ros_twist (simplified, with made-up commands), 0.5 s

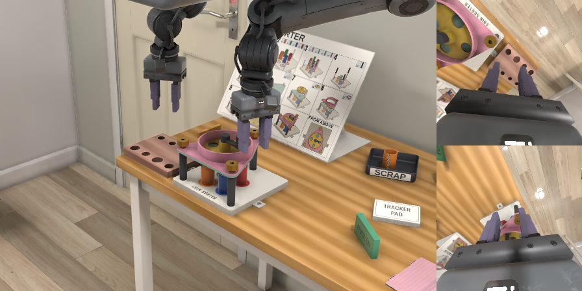R 135 -145 183, 0 0 -100, -95 32 0, 40. L 140 151 184, 0 0 -100, -52 85 0, 40. Base. Camera -777 -927 770, 64 63 -44, 70 -71 2

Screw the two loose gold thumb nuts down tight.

right_twist: {linear: {x: 0.001, y: -0.011, z: 0.006}, angular: {x: 0.00, y: 0.00, z: 0.09}}
right_gripper: {position: 0.040}
left_twist: {linear: {x: 0.000, y: 0.012, z: 0.006}, angular: {x: -0.01, y: 0.00, z: 0.07}}
left_gripper: {position: 0.040}
cmd_vel: {linear: {x: 0.000, y: 0.000}, angular: {z: 0.000}}
